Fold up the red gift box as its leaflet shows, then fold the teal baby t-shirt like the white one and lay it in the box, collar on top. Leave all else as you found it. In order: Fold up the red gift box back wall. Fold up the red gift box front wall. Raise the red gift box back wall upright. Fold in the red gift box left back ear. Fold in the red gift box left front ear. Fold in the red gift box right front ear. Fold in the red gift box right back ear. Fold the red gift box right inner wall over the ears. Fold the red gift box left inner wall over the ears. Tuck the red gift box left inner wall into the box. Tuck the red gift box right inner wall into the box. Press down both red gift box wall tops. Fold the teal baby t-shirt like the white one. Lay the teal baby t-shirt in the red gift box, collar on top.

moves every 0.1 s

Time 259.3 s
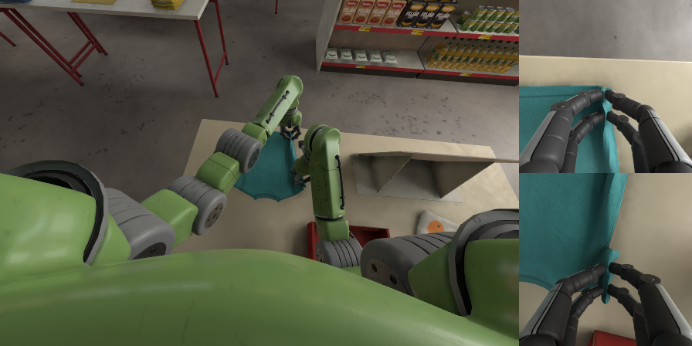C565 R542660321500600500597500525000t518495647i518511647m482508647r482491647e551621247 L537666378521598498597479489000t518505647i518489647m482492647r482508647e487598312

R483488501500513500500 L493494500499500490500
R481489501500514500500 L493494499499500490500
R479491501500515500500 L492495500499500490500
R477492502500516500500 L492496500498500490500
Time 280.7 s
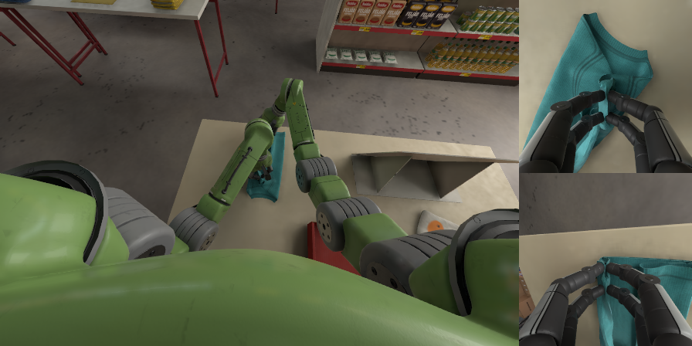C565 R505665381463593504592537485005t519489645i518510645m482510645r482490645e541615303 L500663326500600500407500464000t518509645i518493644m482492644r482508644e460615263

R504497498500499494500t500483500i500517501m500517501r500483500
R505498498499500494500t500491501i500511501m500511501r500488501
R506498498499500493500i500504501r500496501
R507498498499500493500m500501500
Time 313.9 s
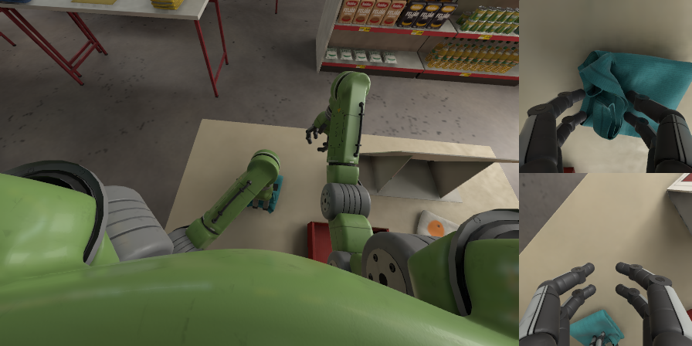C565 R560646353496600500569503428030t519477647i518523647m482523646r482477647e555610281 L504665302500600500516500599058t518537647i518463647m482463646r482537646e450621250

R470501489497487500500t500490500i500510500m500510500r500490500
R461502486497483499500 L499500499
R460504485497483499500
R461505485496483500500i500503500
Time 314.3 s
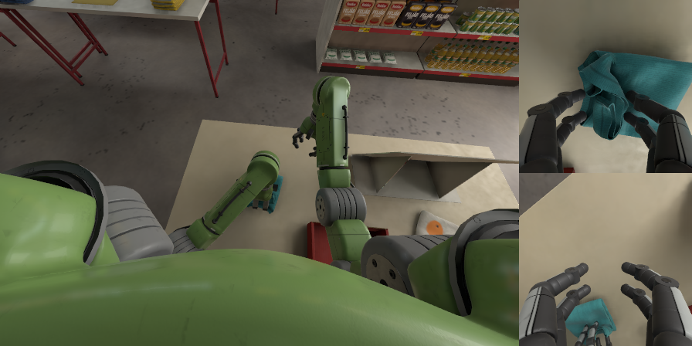C565 R546648348498600496583499444048t519468647i518532647m482532646r482468647e550608277 L504666302500600500516500599058t518537647i518463647m482463646r482537646e450622250

R462506484496483501500
R462507484496483501500
R461508483497483500500
R462509482497486500500
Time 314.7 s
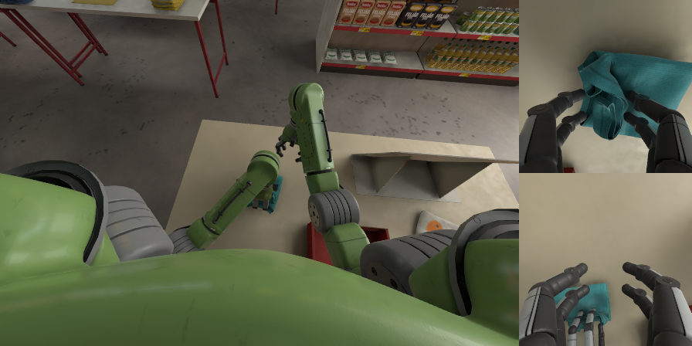C565 R530651342500600490594497465050t519467647i518533647m482533646r482467647e545608275 L504666303500600500516500599058t518537647i518463647m482463646r482537646e450622250

R463511482498490501500
R464515482498495501500
R468520482
R477528485501500500500
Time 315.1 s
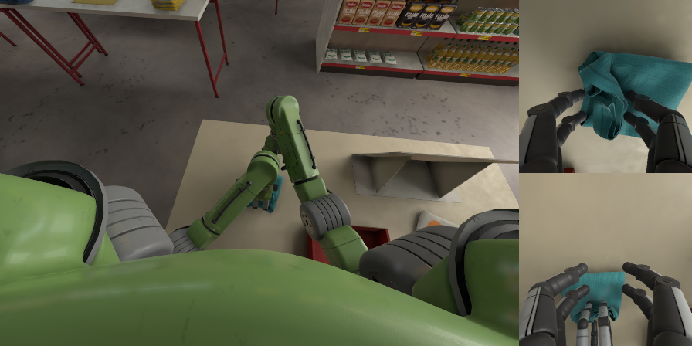C565 R516657335501599487597496474050t519467647i518533647m482533646r482467647e541612272 L504666303500600500516500599058t518537647i518463647m482463646r482537646e451622250

R487533489502500500500
R495527493502500501500
R499516496
R500509498
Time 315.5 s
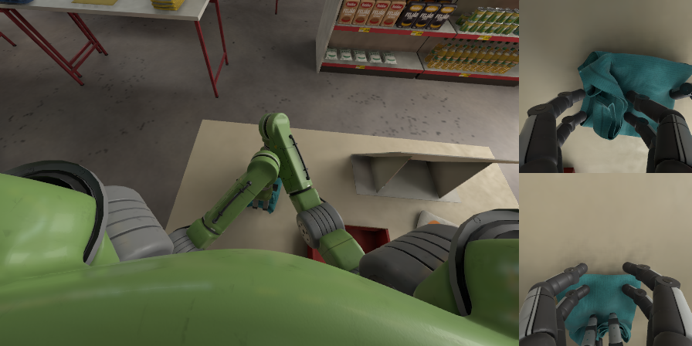C565 R513668332500599490597497474050t519467647i518533647m482533646r482467647e541620268 L504666303500600500516500599058t518537647i518463647m482463646r482537646e451622250

R501507499
hold
Rr500499500
Rm500501501
hold
Rr500498500
L499500496
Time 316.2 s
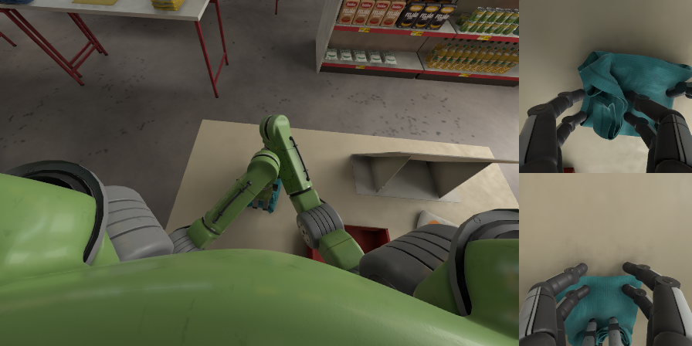C565 R513669332500599490597497474050t519467647i518533647m482532646r482468646e541621268 L504666303500600500516500599058t518537647i518463647m482463646r482537646e451622251

L499500492
R500501499r500498501 L498500490
Rm500502501 L498500491
L498500491
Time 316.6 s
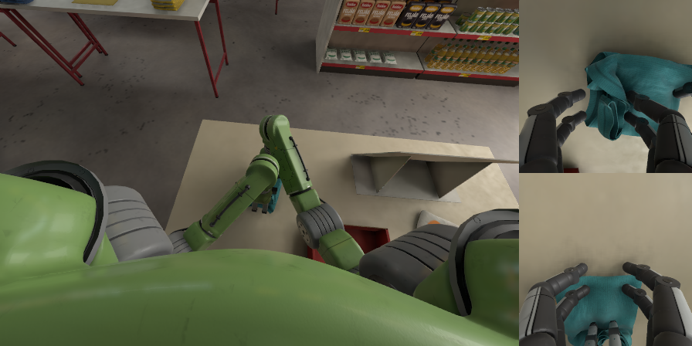C565 R513669332500599490597497474050t519467647i518533647m482533647r482468646e541621268 L503666300500600501516499599058t518537647i518463647m482463646r482537647e449622249

L498501491
L498501491
L498501491
Rr500497501 L498501491
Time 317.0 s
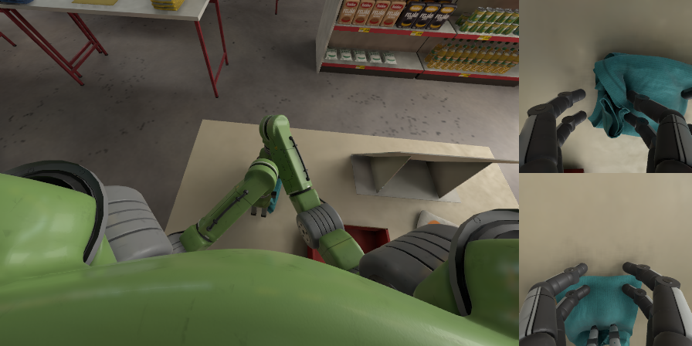C565 R513669332500599490597497474050t519467647i518533647m482533647r482468646e541621268 L503666296500600501516499599058t518537647i518463647m482463646r482537647e446622247

L498502491
L498502491
Rm500502500 L498503491
Rr500497501 L498503491
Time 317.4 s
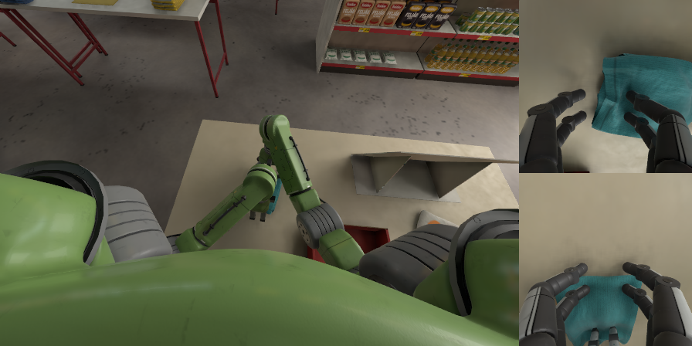C565 R513669332500599490597497474050t519467647i518533647m482533647r482468647e541621268 L502667293500600501516499599058t518537647i518463647m482463646r482537647e443622245

L498502492
L498503492
L498503492
Rr500496501 L499502495
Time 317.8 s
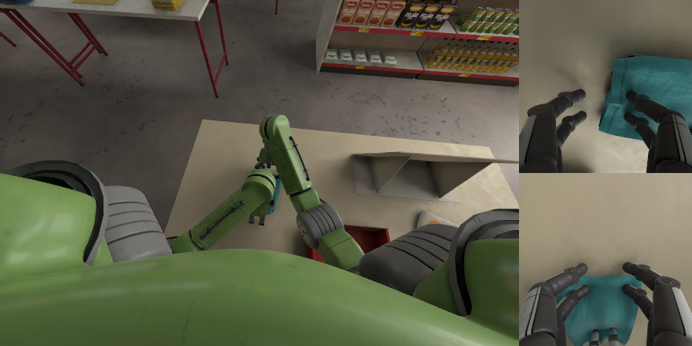C565 R513669332500599490597497474050t519467647i518533647m482533646r482468647e541621268 L501668290500600501516499599058t518537647i518463647m482463646r482537646e441622244

hold
hold
L499501497
L499502495
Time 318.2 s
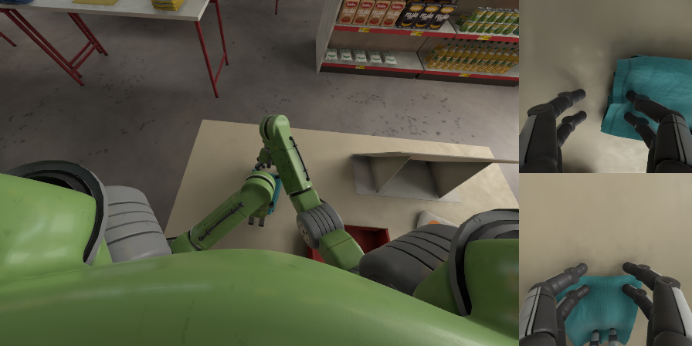C565 R513669332500599490597497474050t519467647i518533647m482533646r482467647e541621268 L500669289500600501516499599058t518537647i518463647m482463646r482537646e440622244

L499503494
L499502494
L498502493
L498502493r500497500
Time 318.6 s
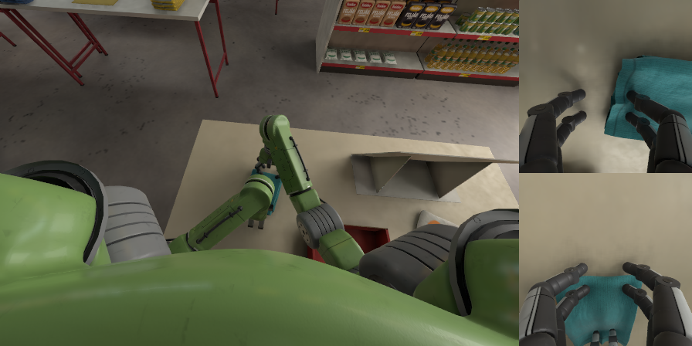C565 R513669332500599490597497474050t519467647i518533647m482533646r482467647e541621268 L500669287500600501516499599059t518538647i518463647m482463646r482540646e439622243

L499502495
Lr500495500
Rr500496501 Li500502500m500502500r500497500
Rr500495500 Lt500494499i500507499m500507499r500492499
Lt500491498i500512498m500512498r500487498
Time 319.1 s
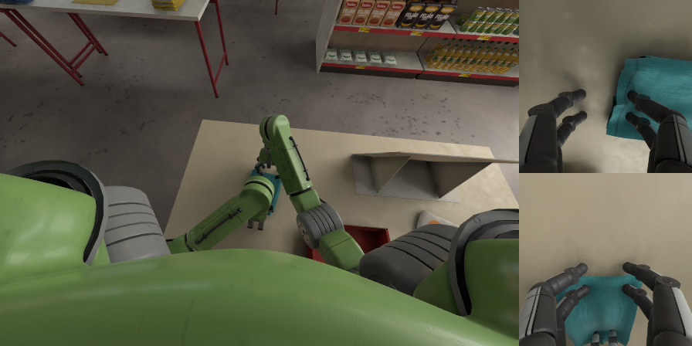C565 R513669332500599490597497474050t519467647i518533647m482533646r482467647e541621268 L500669286500600501516499599057t518538647i518465646m482465646r482539646e438622243

Lt500490498i500512498m500512498r500486498
L499500499t500493500i500506500m500506500r500492500
L497488498i500501501m500501501r500497501
L495471498e502492500
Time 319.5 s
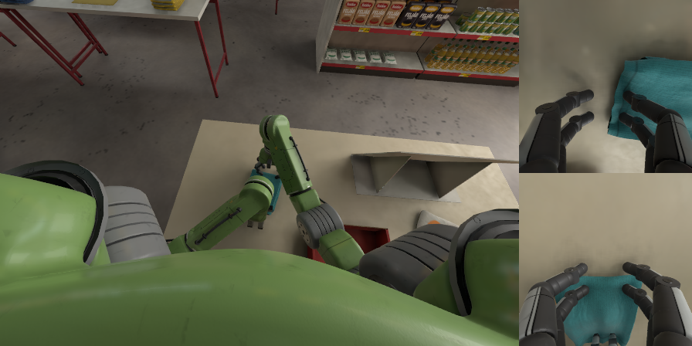C565 R513669332500599489597497474050t519467647i518533647m482533646r482466646e541621268 L499668286500600501516499599040t518530646i518475645m482475645r482529646e438621242

Rm500502501r500497501 L487464504t500497500e501490496
L477468512501500500500t500504501i500493501m500493501r500504501
L468477518502499500500t500508501i500489501m500489501r500508501
L474487515t500508500
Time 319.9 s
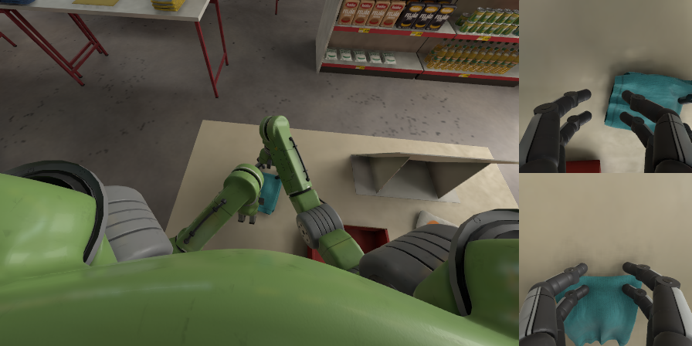C565 R513670332500599490597497474050t519467647i518533647m482533647r482466646e541622268 L491656290501600502516498599047t518532647i518469647m482469647r482532647e438618238

L487494508501500501500r500505500
Rr500497501 L498498502
hold
R500500500r500498501 L500500500500500500500
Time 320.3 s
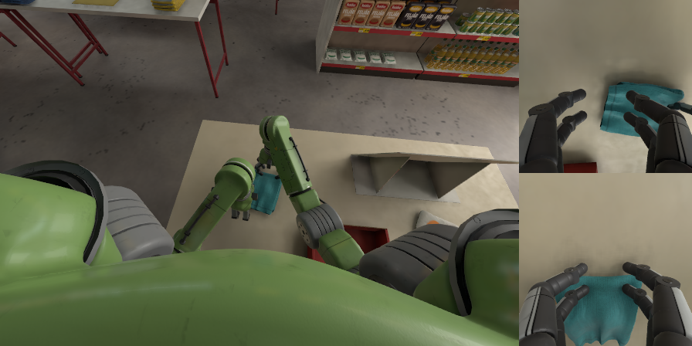C565 R513670332500599490597497474050t519467647i518533647m482533647r482466647e541622268 L488655292500600503516497599057t518537646i518464647m482464647r482537647e438617237

hold
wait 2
R501500499m500501500
hold
Rt500502500i500498500m500499500r500500501
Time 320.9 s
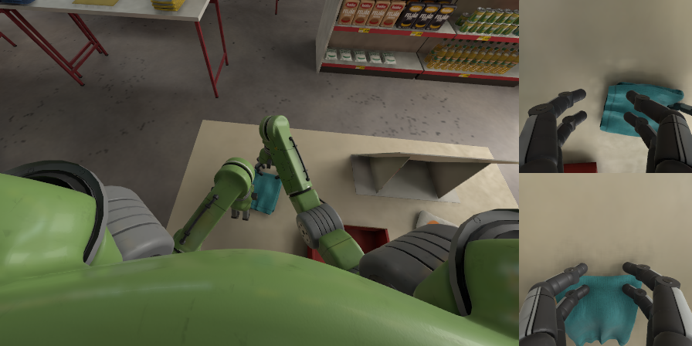C565 R513670332500599490597497474050t519467647i518533647m482533647r482467647e541621268 L487655292500600502516497599057t518537646i518464647m482464647r482537647e438617237

R500494500500501500500t500505500i500495500m500495500r500505500 L494497504
R500486500500502500500r500506500 L487494509501500500500
R500480500500503500500t500505500i500495500m500495500r500506499 L482493513
R500480500500505499500m500496499 L481494514501500500500
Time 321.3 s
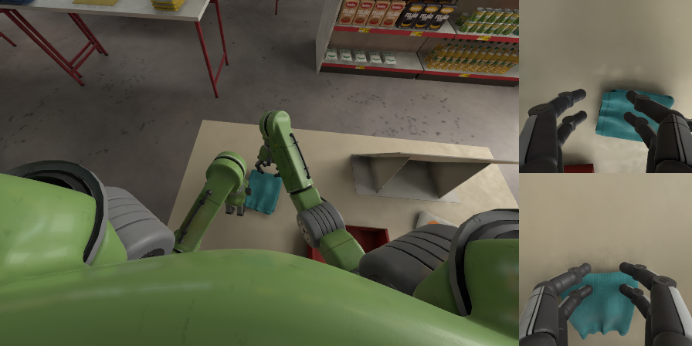C565 R512664332500599489596497471039t519473647i518527647m482528647r482473647e541619269 L482653296501600503516497599057t518537646i518464647m482464647r482537647e440617235

R500485500500514498500t500508498i500489497m500489497r500511497 L481494515502500500500
R500492499499526496500t500501500i500498500m500497500r500502500 L482495516
R500497499498534495500i500501501m500501501r500499501 L483496517502500501500
R500499500498536494500t500497501 L483497518
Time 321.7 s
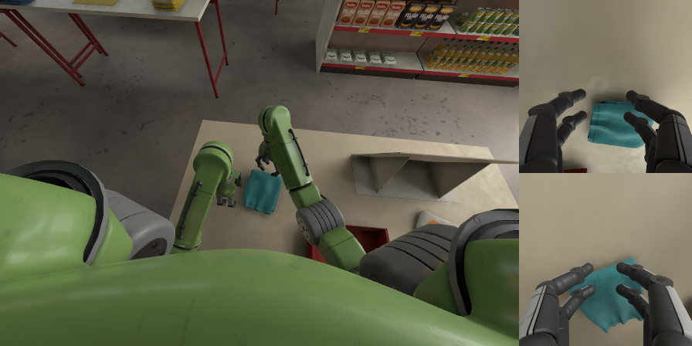C565 R512661332501599488578491438033t519475646i518524647m482524646r482476646e540617270 L475651303501600505516495599057t518537646i518464647m482464647r482537647e445618235

R499498500498536495500 L482497518502500501500
R499498499498535495500i500501500r500499500 L483497518502500500500
R499498499498535495500 L484498517502500500500
R500498499498536495500 L485498518
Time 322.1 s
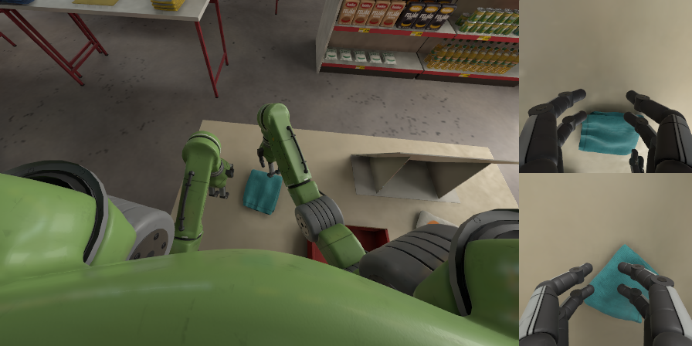C565 R512661332501599484538485409035t519474647i518526647m482526647r482474647e540616272 L467650311501600507516493598057t518537646i518464647m482464647r482537647e450619238

R500497499498536495500 L485498519502500500500
R500498499497536495500 L485498519
R499498499498535494500 L486499519502500500500e505501513
R499498499498534494500 L487499519502500501500e504499513
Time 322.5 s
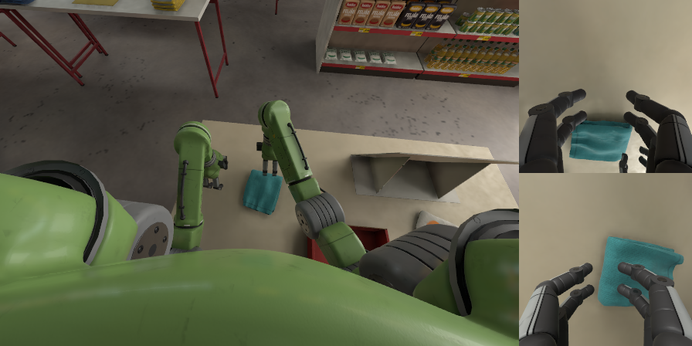C565 R511660332500598481488481403035t519474647i518526647m482526647r482474647e539614273 L461650319502600509516491598057t518537646i518464647m482464647r482537647e452620243

R500498499499524496500 L491498513e502499509
R501499499499511499500 L496499505
L500499500501499500500
hold
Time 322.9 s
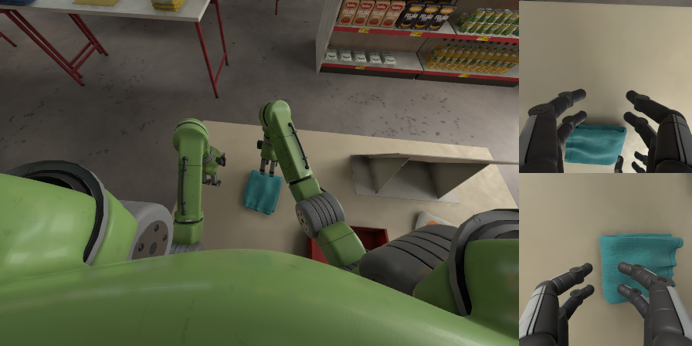C565 R512661332499598479472480406035t519474647i518526647m482526647r482474647e540614274 L460651322501600510516490598057t518537646i518464647m482464647r482537647e453621246

R500500499
L500500499
R499504498502500500500
R498516497504499500500e501512491
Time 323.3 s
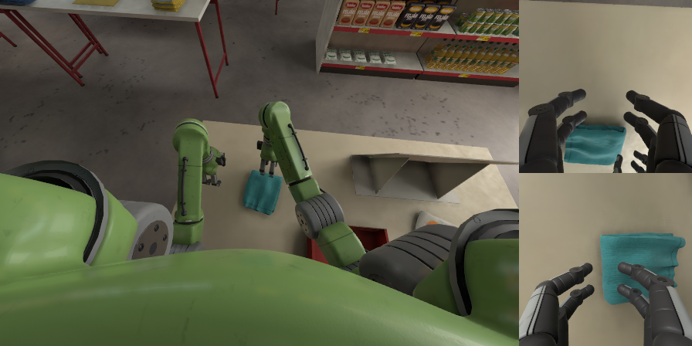C565 R511662331499598481473481406035t519474647i518526647m482526647r482474647e540614273 L460651322501599510516490598057t518537646i518464647m482464647r482537647e453621246

R497525495505498500500e502517488 Le500499500
R498522496e501512491
R499512499
R500507500
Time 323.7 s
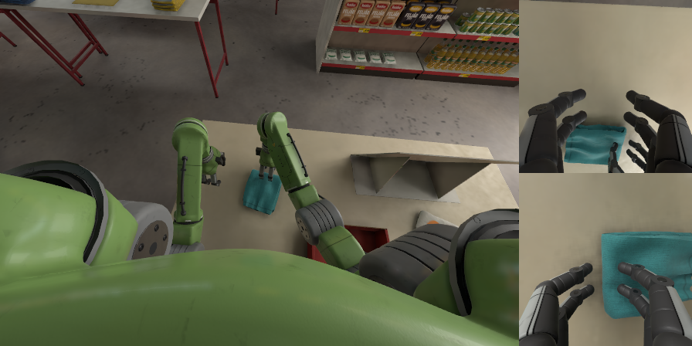C565 R510669331499599484474485405035t519474647i518526647m482526647r482474647e540618270 L460650322501599510515490598057t518537646i518464647m482464647r482537647e453620246

R501505499
R501503499
hold
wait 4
R500502498
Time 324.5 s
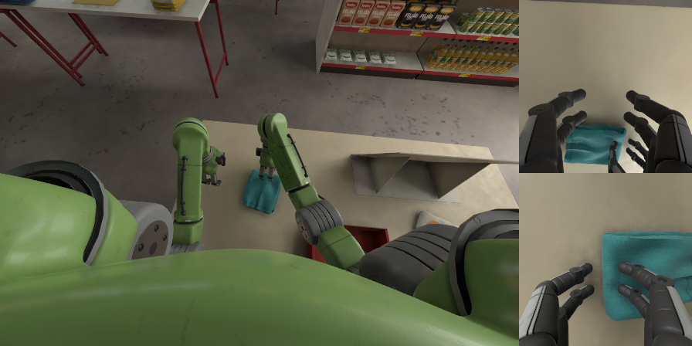C565 R510670331499599484474484405036t519474647i518526647m482526647r482474647e540619270 L460650322501599510516490598057t518537646i518464647m482464647r482537647e453620246

hold
R501502498i500500499
R501502499
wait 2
Rt500501500m500499500r500502500
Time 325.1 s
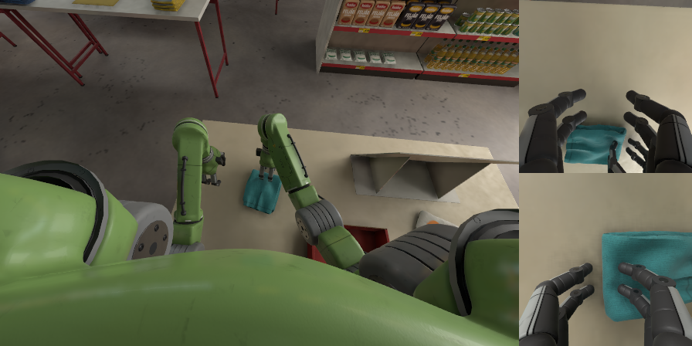C565 R510670331499599484474484405036t519474647i518526646m482526646r482474647e540619270 L460650322501599510516490598057t518537646i518464647m482464647r482537647e453620246

R500502498t500505500i500497501m500496500r500505500
R500502497
R500502496t500505500i500496501r500505500
R500502496t500505500i500495500m500496501r500505500
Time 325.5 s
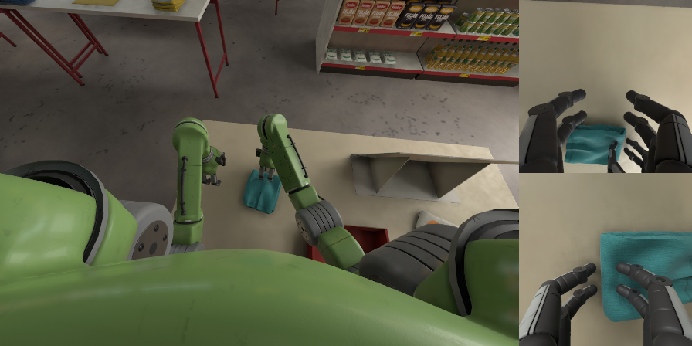C565 R510670330499599484474484405027t519480646i518523647m482523646r482480647e540620270 L460650322501599510516490598057t518537646i518464647m482464647r482537647e453620246

R500502496t500505500i500495500m500496501r500505500
R500502496t500505500i500495500m500496501r500505500
R500503496t500505500i500495500m500496500r500505500
R500503496t500505500i500495500m500496500r500505500
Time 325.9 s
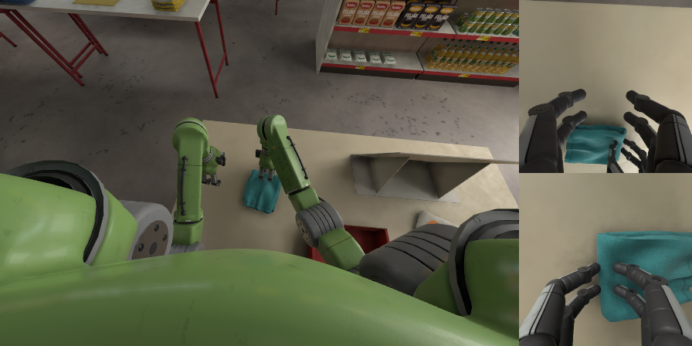C565 R510670329499599484474484405016t519486647i518518647m482519646r482485647e541620269 L460650322501599510516490598057t518537646i518464647m482464647r482537647e453620246

R500503496t500505500i500495500m500496501r500505500
R500503496t500505500i500495500m500497501r500505500
R500503496t500505500i500494500m500497501r500506500
R500503496t500506500i500494500m500496501r500506500
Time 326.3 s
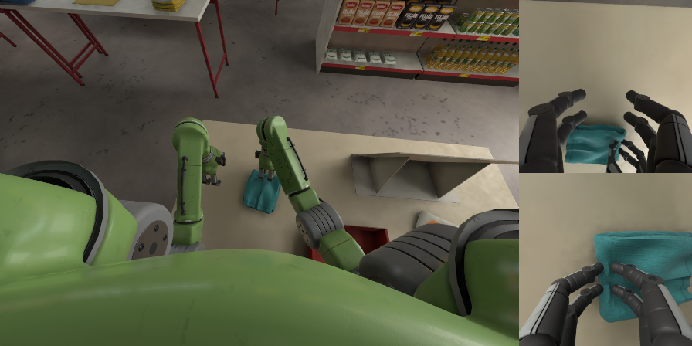C565 R509670328499599485474485405008t519491647i518515647m482515646r482489648e541620268 L460650322501599510516490598057t518537646i518464647m482464647r482537647e453620246

R501504496t500506499i500493499r500507499
R501504497500500499500t500507499i500493499m500496500r500508499
Rt500507499i500493499m500499500r500509498
Rt500502499i500493499m500501500r500508499
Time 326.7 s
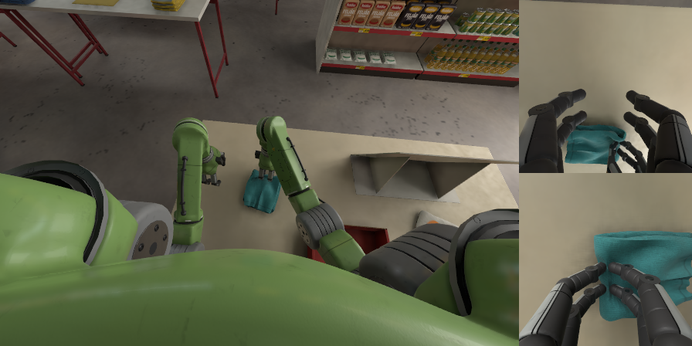C565 R510670328499599485474485405002t519495648i518512648m482514646r482494648e541620268 L460650322501599510516490598057t518537646i518464647m482464647r482537647e453620246

Rt500507497i500489496m500492498r500510496
Rt500514493i500480490m500482493r500518490
R501504497t500520489i500472485m500473488r500525484
hold
Rm500475488
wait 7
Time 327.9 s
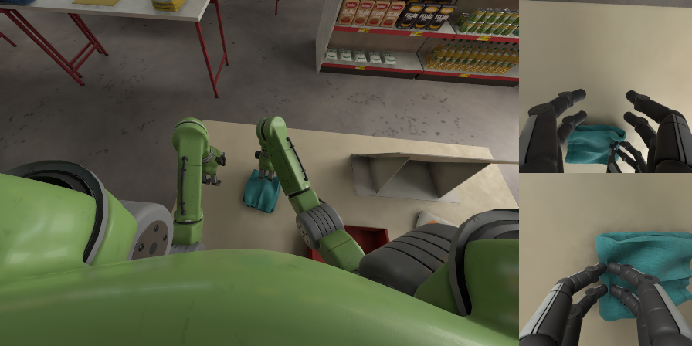C565 R510670328499599485474485405000t519495647i518511647m482512646r482496647e541620268 L460650322501599510516490598057t518537646i518464647m482464647r482537647e453620246

R500498498498500500500
R500492497497500500500
R499488498496500500500e498484506
R499487498495500501500
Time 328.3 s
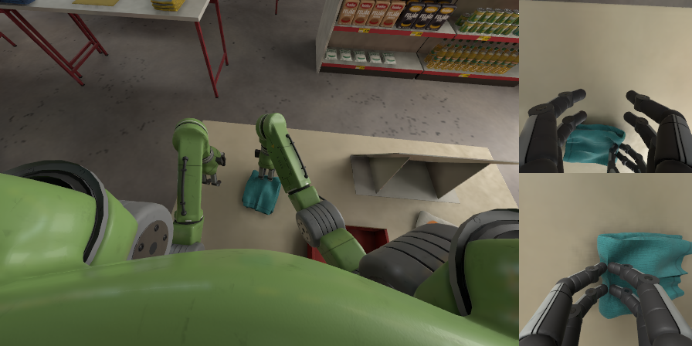C565 R509668327499598480474481405000t519495647i518511647m482512646r482496647e540618269 L460651322501599510516490598057t518537646i518464647m482464647r482537647e453621246

R499486498494500501500
R500488497494500501500
R500489498495500500500
R500491498495500500500
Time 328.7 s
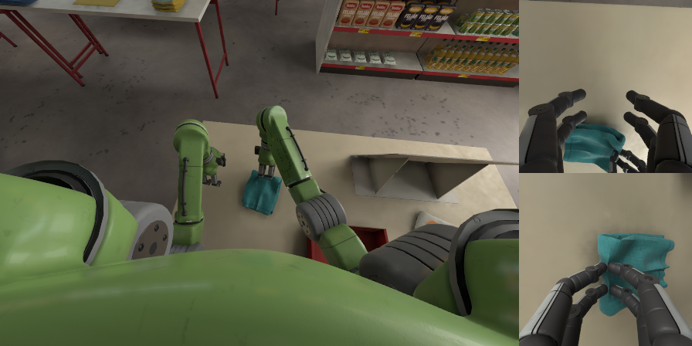C565 R509664326498596472474473407000t519495647i518511647m482512646r482496647e539612272 L460651322501599510516490598057t518537646i518464647m482464647r482537647e453621246

Re498485506
R500497499
hold
hold
hold
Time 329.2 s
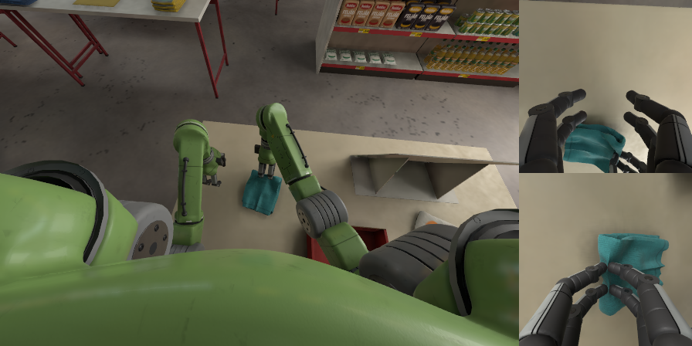C565 R509662326498596471474471408000t519495647i518511647m482512646r482496647e539609273 L460651322501599510516490598057t518537646i518464647m482464647r482537647e453621246

hold
R500499499
R499493496502500500500
R498486493505500500500
R498482490507500499500
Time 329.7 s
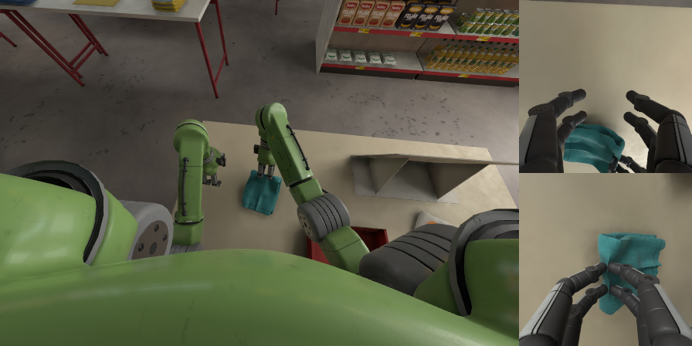C565 R508659325498597475474475407000t519495647i518511647m482512646r482496647e540608271 L460651322501599510516490598057t518537646i518464647m482464647r482537647e453621245

R498483489508500499500
R498486489508500499500
R498488490508500499500
R498489491507500499500
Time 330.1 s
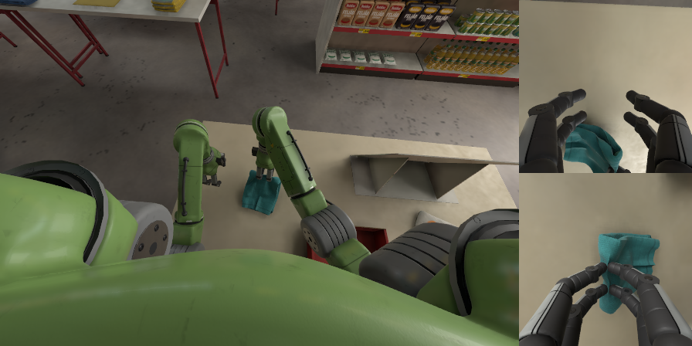C565 R507653321500599487474487404000t519495647i518511647m482512646r482496647e541608264 L460651322501599510516490598057t518537646i518464647m482464647r482537647e453621246

R498491491507500499500
R499494493
hold
hold
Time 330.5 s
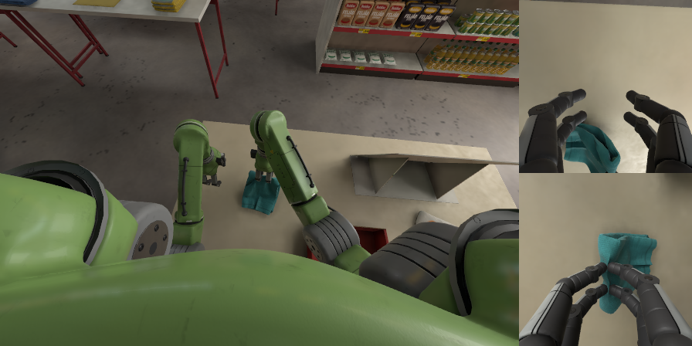C565 R507651320500600492474492404000t519495647i518511647m482512646r482496647e542609260 L460651322501599510516490598057t518537646i518464647m482464647r482537647e453621246

hold
hold
hold
R501500499
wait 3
R500498499 L500498499
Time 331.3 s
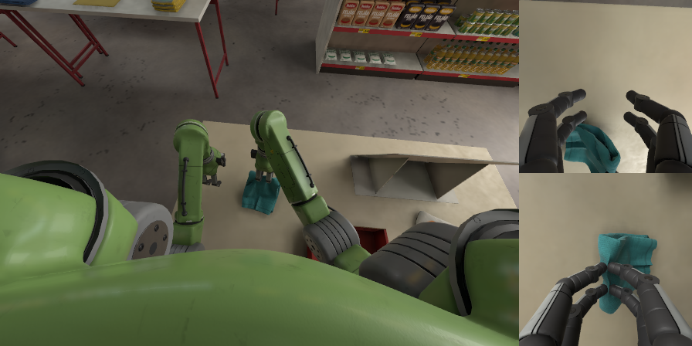C565 R507652320500600491474492404000t519495647i518511647m482512646r482496647e542609260 L460651322501599510516490598057t518537646i518464647m482464647r482537647e453621246

R500494499e500496500 L500493499e500496501
R501487499e500490500 L500487499e500490501
R501480499e500483500 L501480499e500482501
R501474499e500476500 L501475499e500476500
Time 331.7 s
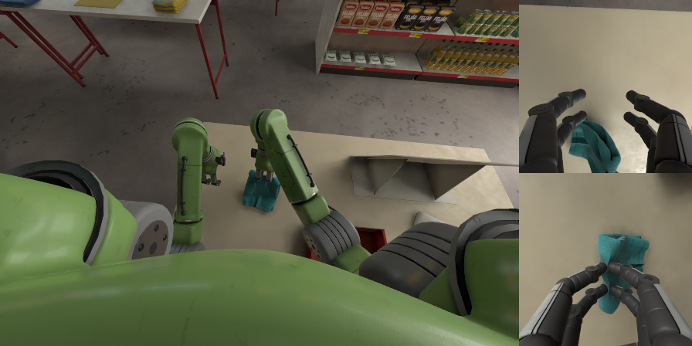C565 R507650319500600491474492404000t519495647i518511647m482512646r482496647e542609260 L460650322501599510515490598057t518537646i518464647m482464647r482537647e453620246

R500471499e500473500 L500472498e500473500
R500473499e500473500 L500473498e500474500
R500476499e500476499 L500475499e500476500
R500476499e500477499 L501475500e500476501
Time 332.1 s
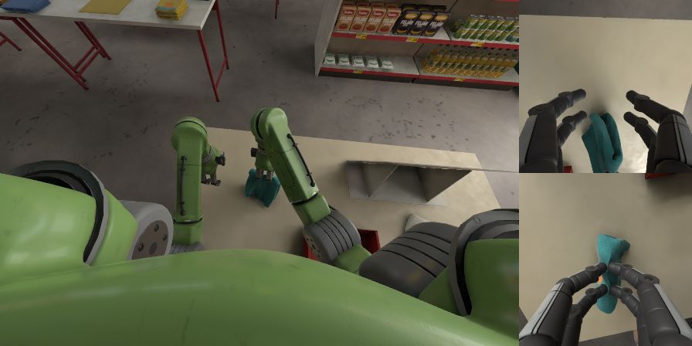C565 R507649320500600491474492404000t519495647i518511647m482512646r482496647e542608260 L460649322501599510516490598057t518537646i518464647m482464647r482537647e453620246

R500476499e500477499 L500476500e500477500
R500477499e500477499 L500477499e500478500
R500479499e500479499 L500478499e500479500
R500477499e500478500 L501477499e500478500
